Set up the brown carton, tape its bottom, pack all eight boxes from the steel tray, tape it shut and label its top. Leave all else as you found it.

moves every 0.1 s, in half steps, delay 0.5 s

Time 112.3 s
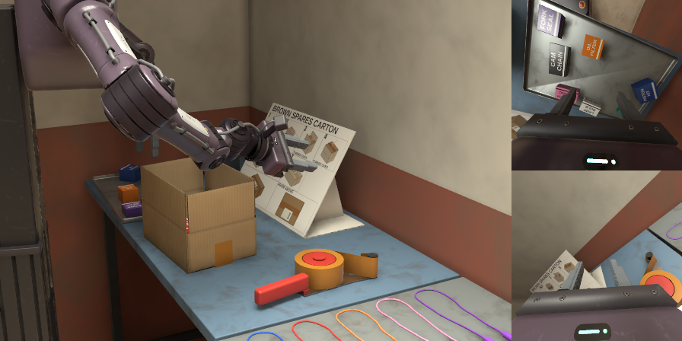C517 R529605608578533554524564427050e456553502 L416643750500600499432501573077e369516738

L479506534
L490502509502498499500
L496498499
hold
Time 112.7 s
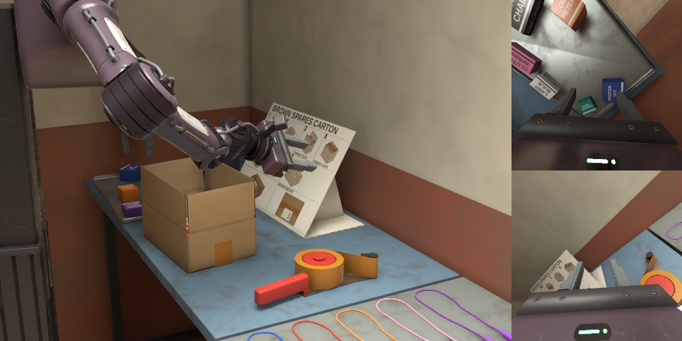C517 R529605608578533554524564427050e456552503 L405650773500600499409500543077e377517741

L499498498500500500500
hold
hold
hold
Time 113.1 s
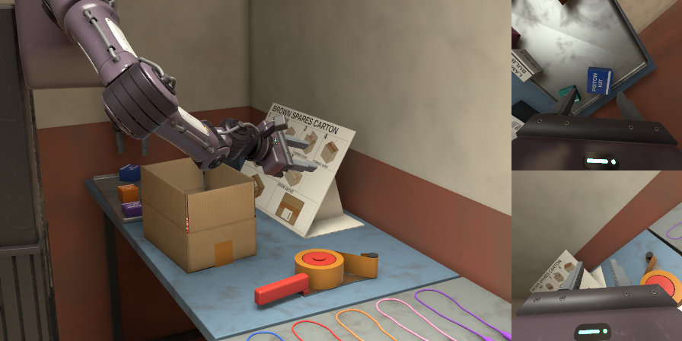C517 R529605608578533554524564427050e456552503 L400652782500600500406500534077e382519743

hold
L498498494
hold
hold
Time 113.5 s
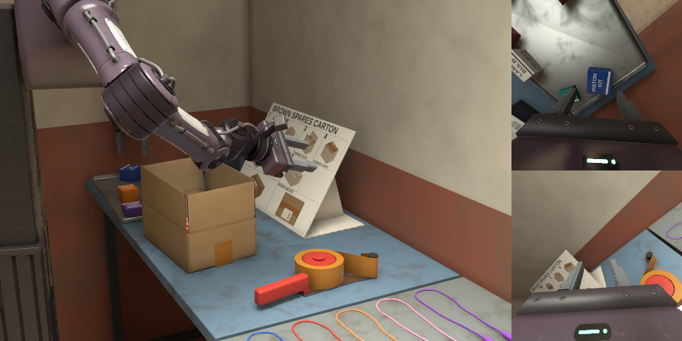C517 R529605608578533554524564427050e456552503 L400652782500600500406500534077e383519743

hold
L494520494
L488544489
L489550491
L494546494e538538500
